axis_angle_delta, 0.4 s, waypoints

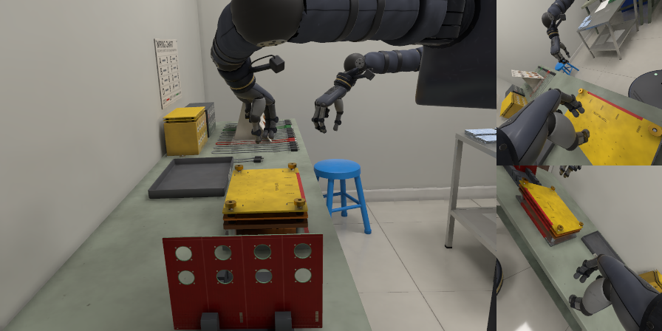R 479 -171 172, 0 0 -100, 49 87 0, 32, tips 15 23 124, 24 70 125, 6 70 125, -10 40 66, -22 39 59. L 418 250 238, 0 0 -100, -17 98 0, 32, tips 15 -23 124, 24 -70 125, 6 -70 125, -10 -40 66, -21 -40 59. Base. Camera -167 980 448, 63 -72 -29, -76 -65 -5

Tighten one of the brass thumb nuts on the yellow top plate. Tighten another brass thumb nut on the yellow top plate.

right position: 0.0 0.0 0.0; rotation: -0.91 0.42 0.02 0.1; gripper: 3.2; thumb: 0.0 0.0 0.0; index: 0.0 0.0 0.0; ring: 0.0 0.0 0.0; little: 0.0 0.0 0.0
left position: 0.0 0.0 0.0; gripper: 3.2; thumb: 0.0 0.1 0.0; index: 0.0 0.0 0.0; middle: 0.0 0.0 0.0; little: 0.1 0.0 -0.1
base: 0.0 0.0 0.8
